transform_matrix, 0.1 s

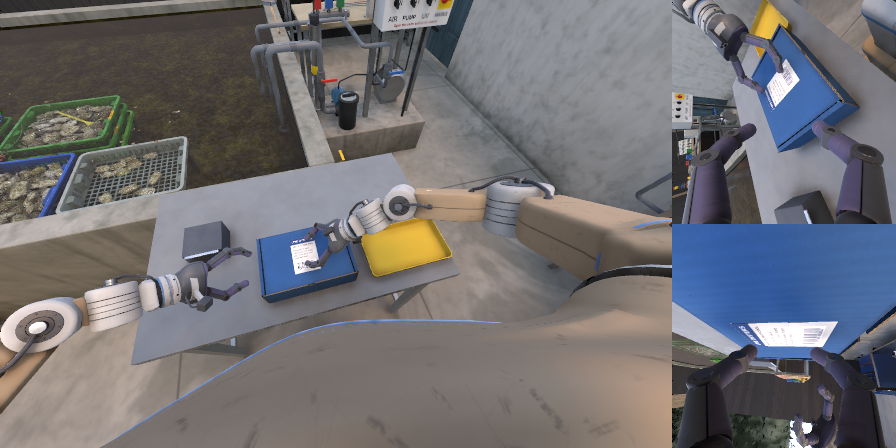R 377 -14 113, 15 70 -70, -98 17 -5, 62, tips 0 -39 146, 0 39 146. L 335 151 176, 32 -73 -61, -60 35 -72, 66, tips 0 42 146, 0 -41 147. Base. Camera 81 -16 720, 51 -14 -85, -26 -97 0
right matrix: -0.082 -0.985 0.152 0.377 -0.692 0.166 0.702 -0.014 -0.717 -0.047 -0.695 0.113; gripper: 0.062; thumb: 0.000 -0.039 0.146; index: 0.000 0.039 0.146
left matrix: -0.738 -0.596 0.316 0.335 -0.592 0.349 -0.726 0.151 0.323 -0.723 -0.611 0.176; gripper: 0.066; thumb: 0.000 0.042 0.146; index: 0.000 -0.041 0.147
base: 0.000 0.000 0.000

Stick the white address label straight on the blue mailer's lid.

right matrix: -0.074 -0.986 0.149 0.379 -0.695 0.158 0.701 -0.001 -0.715 -0.052 -0.697 0.096; thumb: 0.000 -0.040 0.146
left matrix: -0.739 -0.596 0.316 0.335 -0.592 0.350 -0.726 0.151 0.322 -0.723 -0.611 0.176
